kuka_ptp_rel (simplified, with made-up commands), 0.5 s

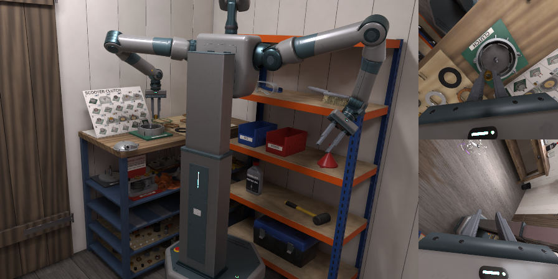R joints 10 112 -77 124 -71 62 -34, 16 -529 1027, -64 30 -71, -31 74 60, 42. L joints 78 127 -119 135 -114 58 -119, 118 562 977, 0 0 -100, -74 67 0, 23. Torso joints 876. Base. Camera -1505 -943 1470, 80 54 -28, 57 -82 4

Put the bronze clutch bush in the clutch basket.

R: PTP_REL {A1 0.03, A2 0.14, A3 0.01, A4 0.10, A5 0.05, A6 0.02, A7 -0.03}
R: GRIP(42.6)
L: PTP_REL {A1 -1.22, A2 3.85, A3 -1.76, A4 0.23, A5 -1.15, A6 -2.31, A7 -3.23}
L: GRIP(0.3)
SET_torso({t1 -1.0})
